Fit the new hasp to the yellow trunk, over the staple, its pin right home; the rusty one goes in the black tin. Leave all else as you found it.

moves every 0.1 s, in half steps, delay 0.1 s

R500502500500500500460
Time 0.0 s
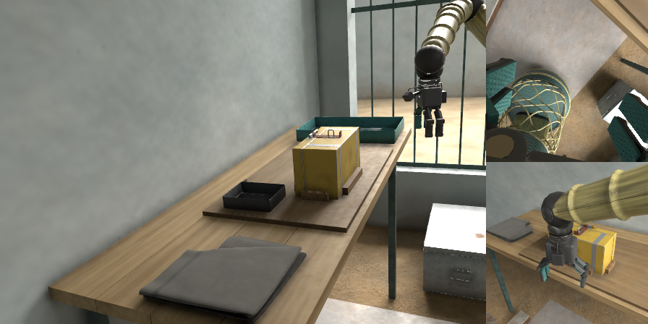C517 R645592591500600500511500599112e715499682

R495492509500494500460
R486478522500484500460
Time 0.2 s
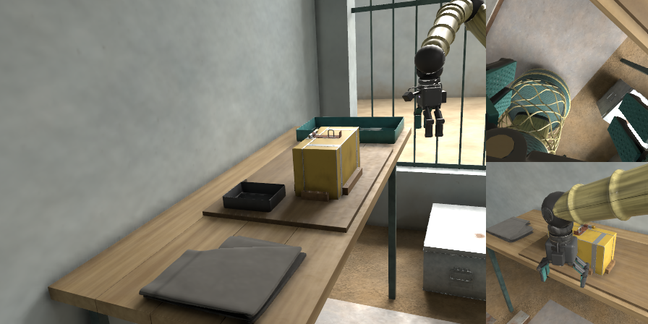C517 R645592592500600500510500599110e715499682

R478464537500470500467
R472456547500454500500e508534543
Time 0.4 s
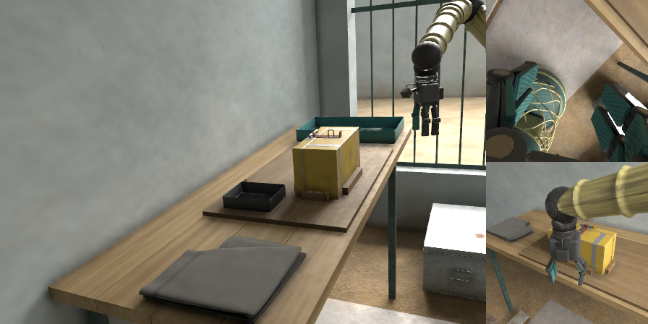C517 R643588595500600500502500600071e716500684

R469452551500444500500e502538546
R467452551500440500500e501536539
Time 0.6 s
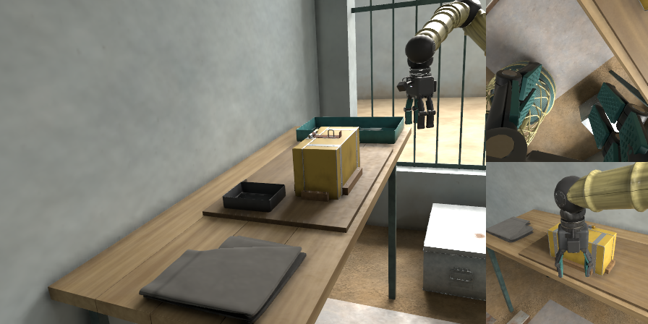C517 R640583601500600500482500598070e717504689

R469452551503438501500e500532533
R468452549503438501500e501530529
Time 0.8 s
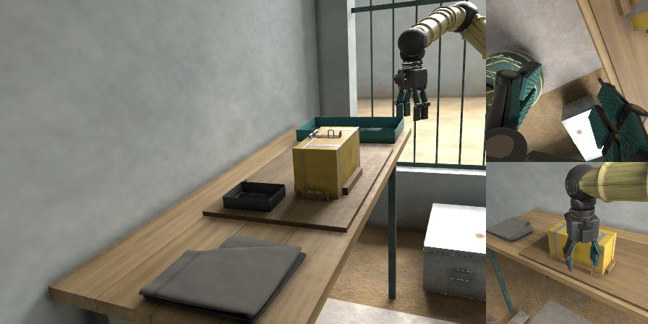C517 R636577606500600499460501592070e717508694

R468452549500440500500e498526523
R469454551500442500500e497526521
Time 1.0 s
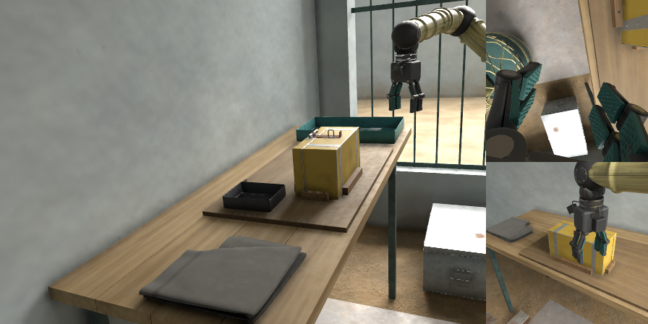C517 R633572612500600500439500579070e717512697

R471458545503452501500
R475466536503466501500
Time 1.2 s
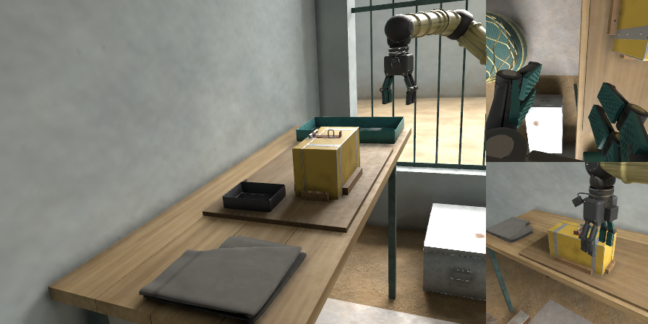C517 R629566618500600499424501565070e717515700

R485478520502482499500
R496492506500494500500
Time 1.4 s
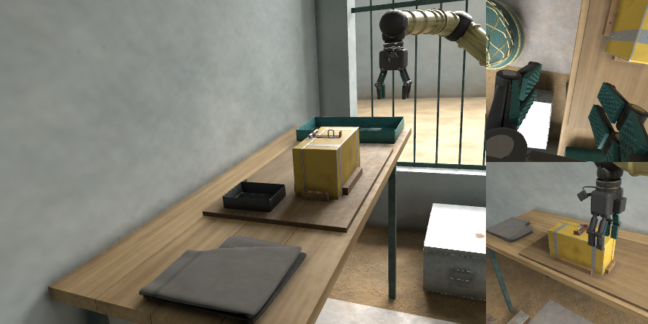C517 R627563622500600500417500556070e717516701

R499500498
hold
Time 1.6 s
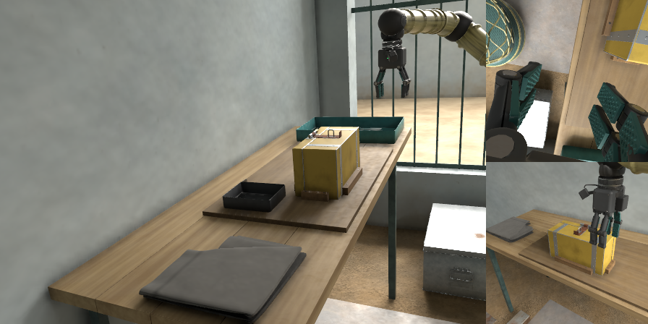C517 R627562622500600499416501555070e717517702

hold
hold
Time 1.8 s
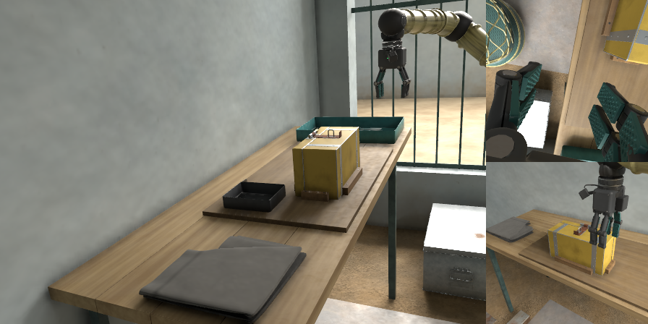C517 R627562622500600499417500555070e717517702

hold
R500502496
hold
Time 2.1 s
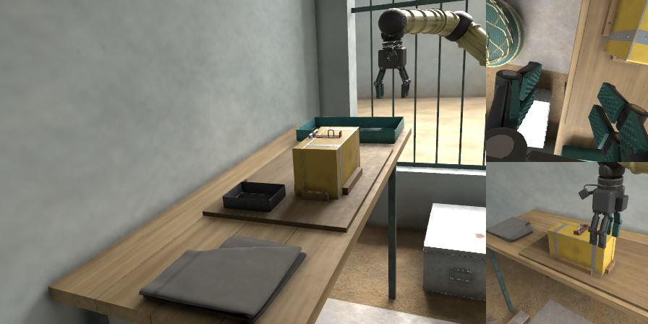C517 R627562622500600500417500555070e717516702

R500502496
hold
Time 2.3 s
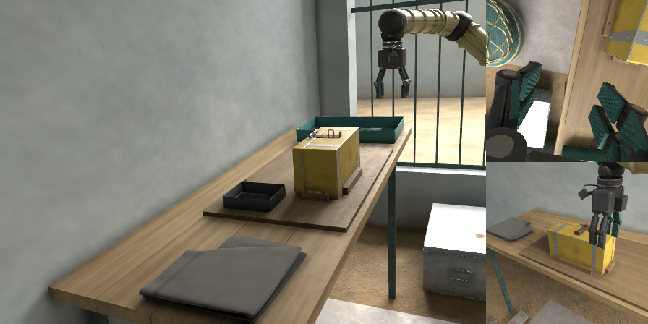C517 R627562622500600500417500555070e717516701

hold
B501500500
B508500503
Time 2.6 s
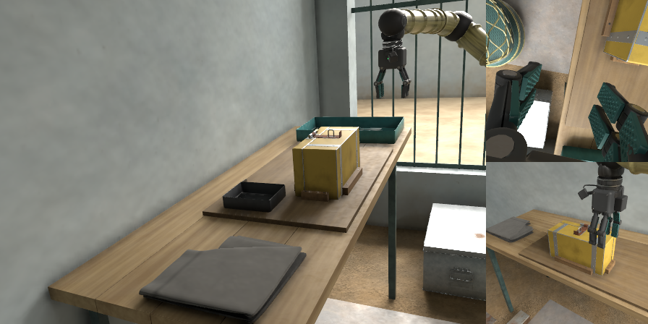C517 R627562622500600500417500555070e716516701

B521500507
B534500511
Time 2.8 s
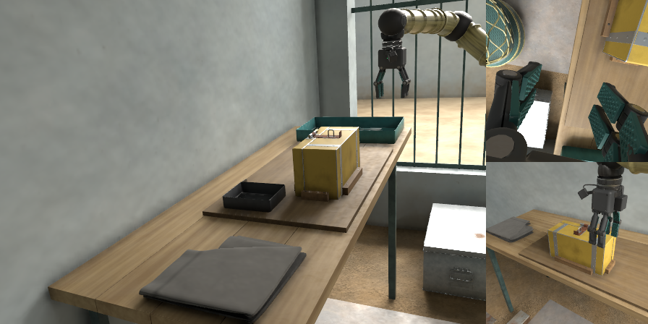C517 R626562621500600500416500555070e714516701

B545501514
B554501517
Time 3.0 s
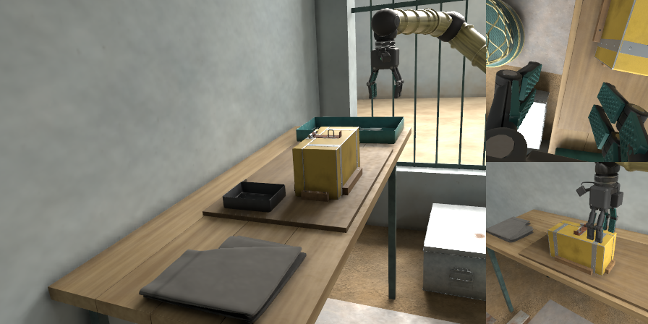C517 R617562619500600500416500554070e705516701

B559501517
B560501518
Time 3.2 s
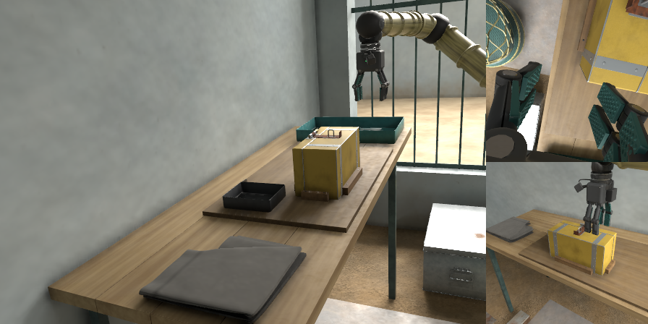C517 R603562616500600499414500551070e689516700

B557501518
B551501516
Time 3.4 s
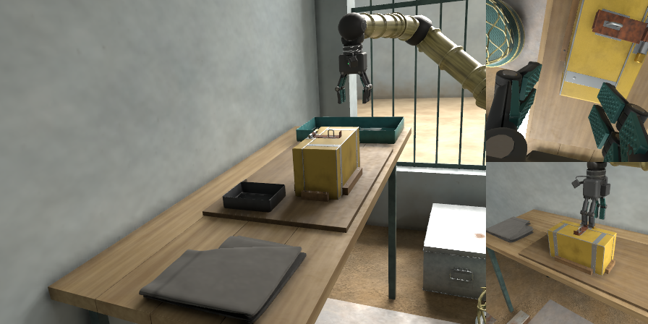C517 R588563613500600500413500549070e672516699

B543501513
B531500509
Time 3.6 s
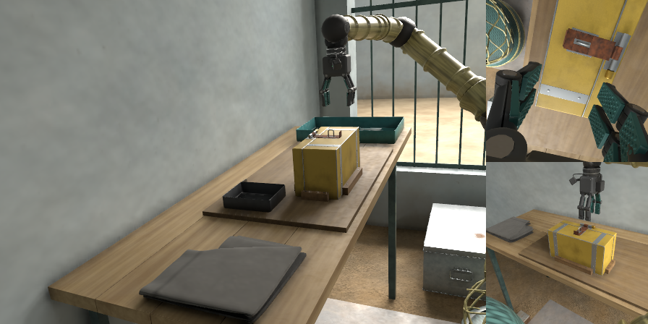C517 R575563609500600500412501547070e657516697

B517500504
R509498500501500502500
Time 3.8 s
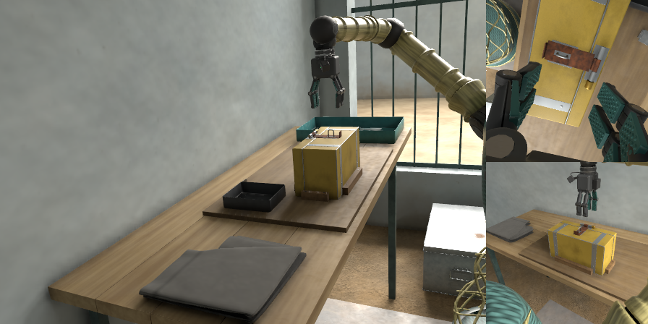C517 R567563607501600500411501545070e648516696

hold
R503500496
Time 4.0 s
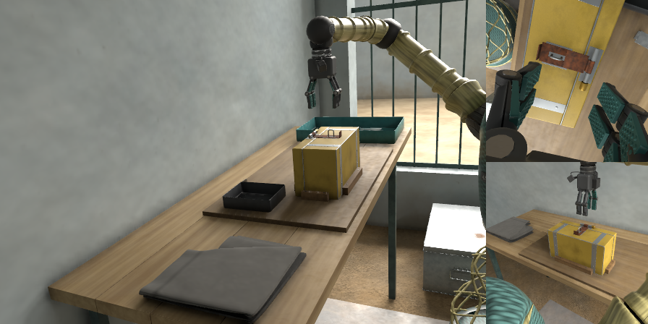C517 R566563607500600500411500545070e646516696

hold
hold
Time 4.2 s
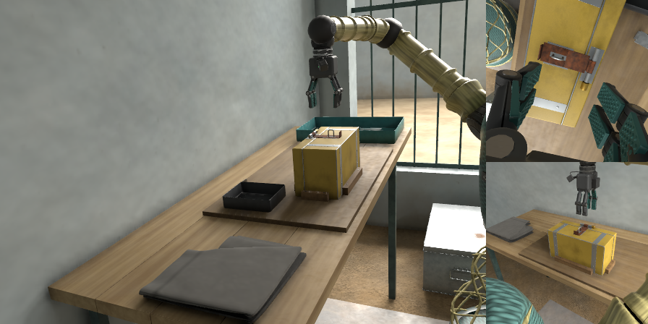C517 R566562606500600500411500545070e646516696

hold
hold
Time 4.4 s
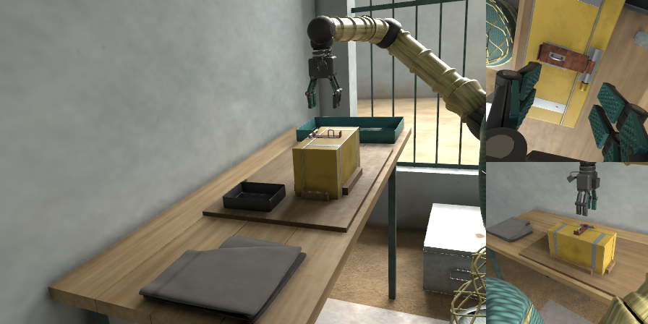C517 R566563606500600500411500545070e646516696

hold
hold
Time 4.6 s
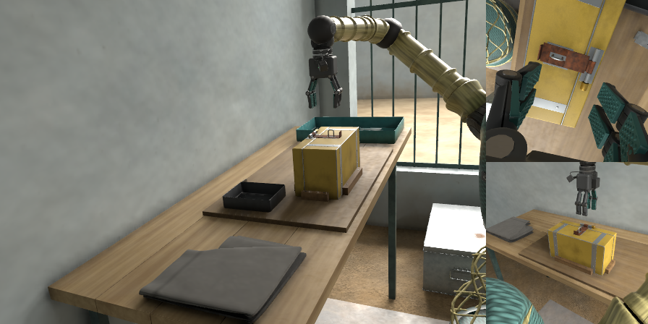C517 R566562606500600500411500545070e646516696

R494522512500500500460
R487546528500500500460
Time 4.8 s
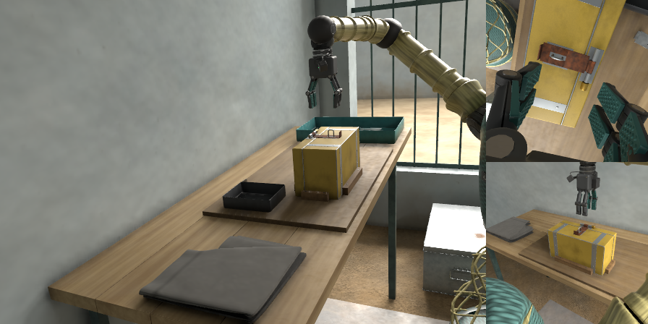C517 R566563606500600500411500545070e646516696

R479566544500500500460
R477576549500500500477e498540532
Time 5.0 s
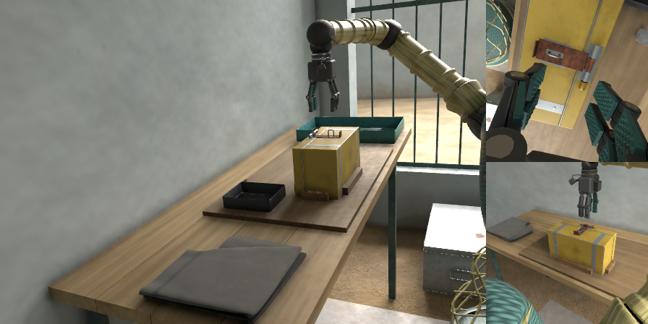C517 R565567609500600500411500545049e646518698

R484566536e497536526
R492552520e499524516
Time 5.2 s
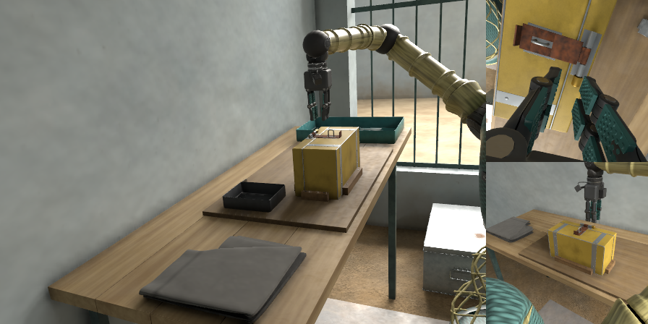C517 R563573614500600500411500545026e646523701

R496538506e497514508
R500530500
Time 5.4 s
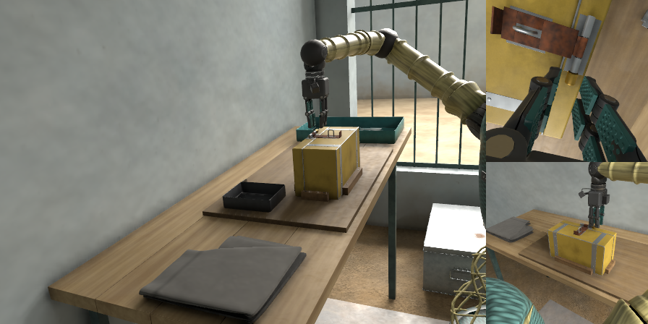C517 R561580617500600500411500545026e645526703

R502518499
R502508499
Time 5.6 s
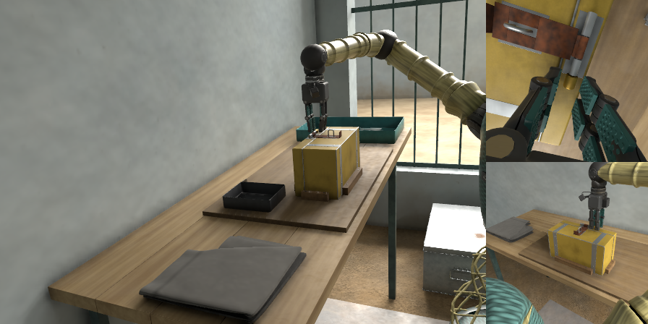C517 R561585618500600500411500545026e645527704

hold
hold
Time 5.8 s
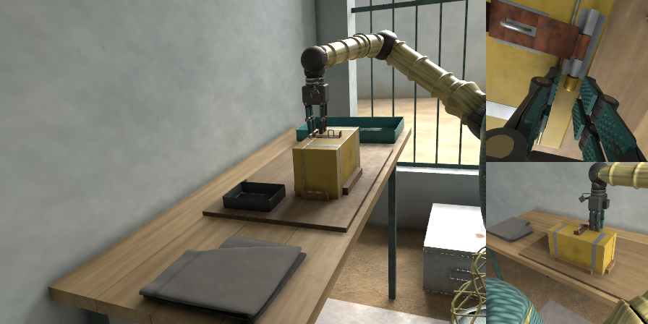C517 R561586618500600500411500545026e645528704

R499500498500500500474
hold
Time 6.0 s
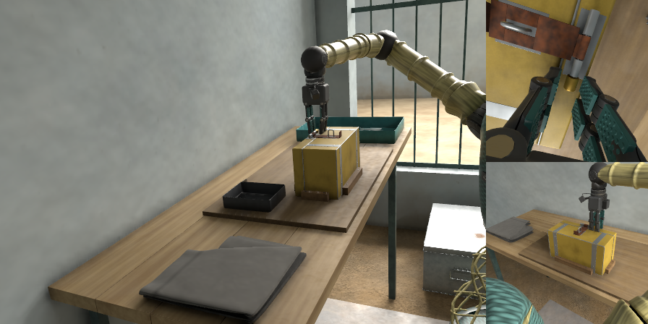C517 R561585618500600500411500545026e645528704

R501502497
hold
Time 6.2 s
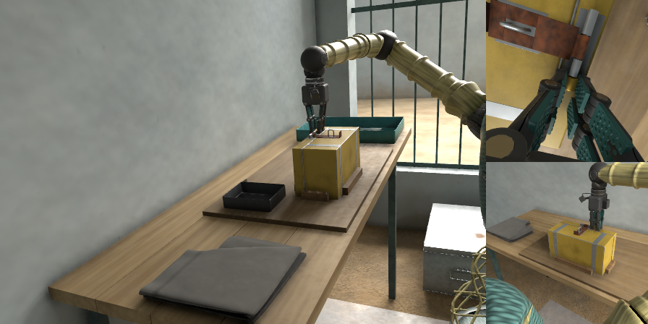C517 R561585618500600500411500545013e645528704

R502502499
R508502512
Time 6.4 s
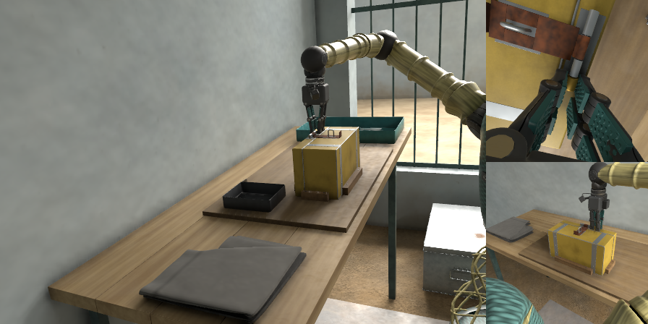C517 R561585618500600500411500545012e645527704

R514502524
R517502530
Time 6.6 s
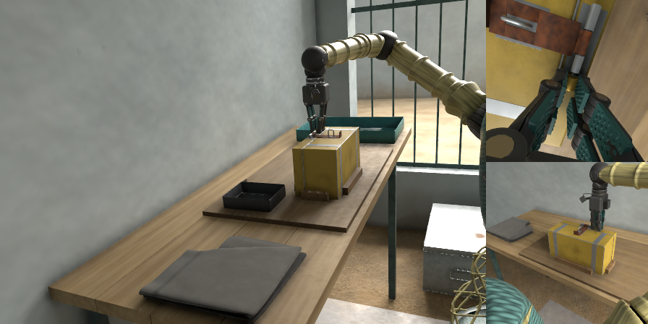C517 R562585620500600500411500545012e646528705

R517500530
R516500528
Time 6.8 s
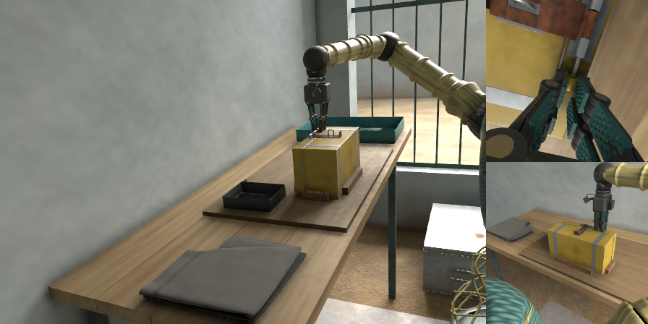C517 R563586623500600499411500545012e649529708

R514500524
R509502514
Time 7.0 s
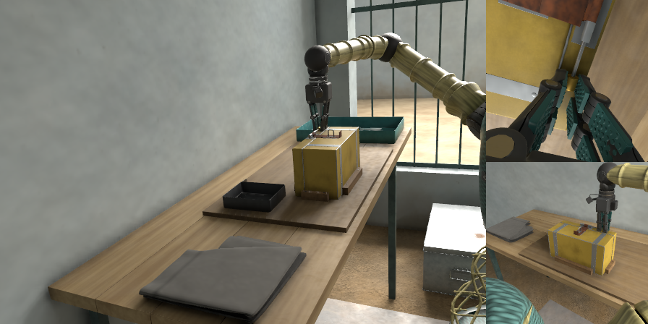C517 R565585627500600500411500545012e651531710

hold
R501500497
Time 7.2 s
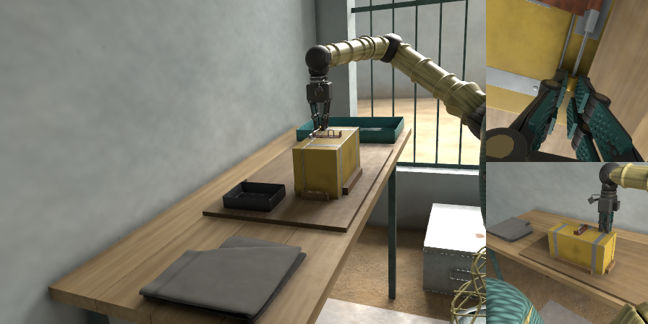C517 R566586628500600499411500545012e653531711

hold
hold
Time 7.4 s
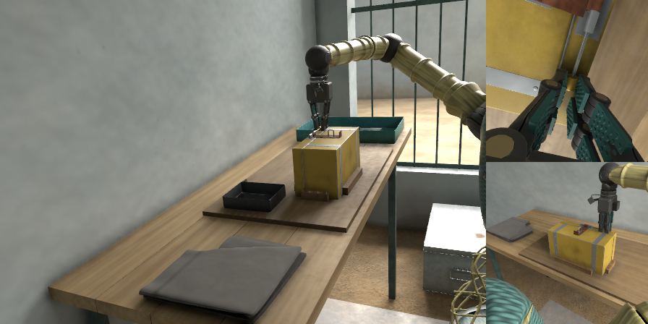C517 R566586628500600500411500545012e653531711

hold
R500500500
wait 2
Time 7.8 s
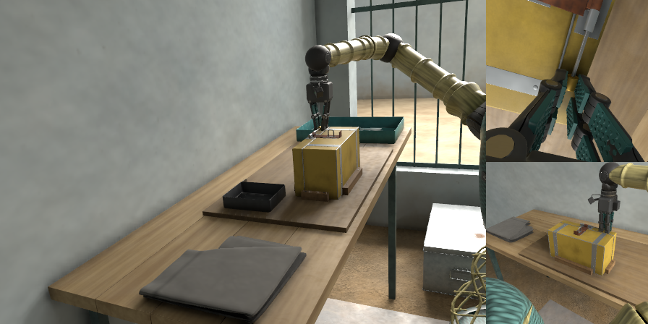C517 R566585628500600500411500545012e653531711

hold
R499502498500500500512
hold
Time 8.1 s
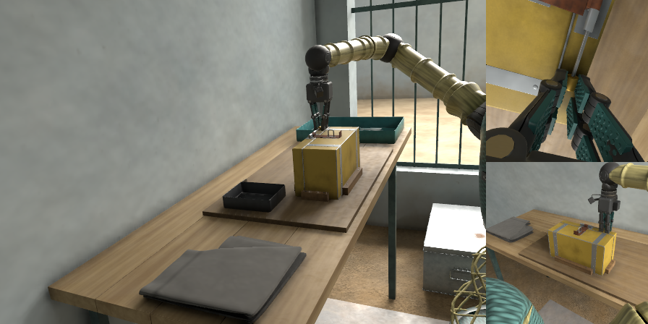C517 R566585628500600500411500545012e653531711

hold
hold
